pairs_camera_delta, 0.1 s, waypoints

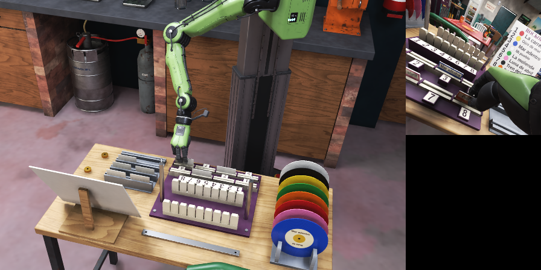R -74 95 1726, 3 85 53, -29 52 -81, 0, tips 15 41 124, 24 53 125, 6 54 125, -10 43 55. Base. Camera 1956, 4 -80 -60

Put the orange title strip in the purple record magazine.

position x=-1 y=+8 z=+6 rotation rx=+0.1 ry=-0.4 rz=-0.5 grip=+1 thumb thumb_x=+2 thumb_y=+17 thumb_z=-7 index index_x=-2 index_y=-8 index_z=-3 middle middle_x=+0 middle_y=-7 middle_z=-4 ring ring_x=+0 ring_y=+0 ring_z=+0 | base forward=+0 left=+0 turn_left=+0.0
